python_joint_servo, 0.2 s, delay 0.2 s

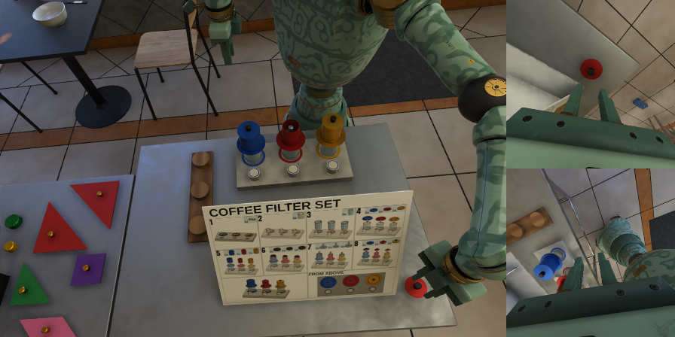R joints 104 14 -84 103 140 -118 -7, 388 0 266, 0 0 -100, -68 -73 0, 28. L joints 62 79 -71 45 128 -82 -28, 384 719 76, 19 -5 -98, 22 97 -1, 31. Torso joints 369. Base. Camera 717 643 838, -25 -46 -85, -80 59 -9
right.servo_j([1.823, 0.239, -1.464, 1.797, 2.449, -2.060, -0.125])
right.gripper.move(0.028)
left.servo_j([1.089, 1.375, -1.243, 0.782, 2.240, -1.426, -0.489])
left.gripper.move(0.031)
torso.move(0.369)
base.move(0.000, 0.000, 0.000)

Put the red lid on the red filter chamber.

left.servo_j([1.077, 1.370, -1.245, 0.780, 2.239, -1.406, -0.497])
base.move(0.000, 0.000, -0.001)
